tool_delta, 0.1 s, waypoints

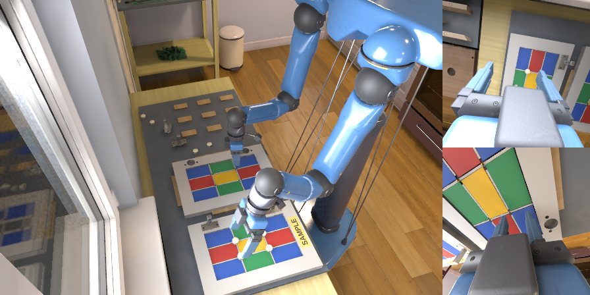R 46 1079 965, 1 100 -5, -4 5 100, 38. L 43 914 502, -32 92 -23, -29 14 95, 94. Base. Camera 1152, -1 72 69, 100 1 0

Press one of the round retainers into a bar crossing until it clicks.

R569589486496503538500 L500499501 B499500500
